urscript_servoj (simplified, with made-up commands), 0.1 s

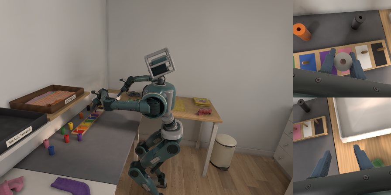R joints 101 83 -98 129 66 -67 -130, 449 -330 143, 58 1 -81, 1 -100 0, 52. L joints 84 0 -90 64 59 -64 -129, 615 -97 80, 53 -20 -82, -35 -93 0, 31. Torso joints 280. Base. Camera -22 1230 732, 11 -93 -35, -99 -14 6
right: servoj([1.7571, 1.4530, -1.7023, 2.2582, 1.1572, -1.1716, -2.2607])
right: rq_move(133)
left: servoj([1.4744, -0.0040, -1.5703, 1.1245, 1.0273, -1.1112, -2.2562])
left: rq_move(184)
set_torso([0.280])
set_base([0.000, 0.000, 0.0000])

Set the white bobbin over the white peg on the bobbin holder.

left: servoj([1.4693, -0.0791, -1.5694, 1.0805, 1.0194, -1.1146, -2.2519])
left: rq_move(190)
set_base([0.000, 0.000, 0.0001])
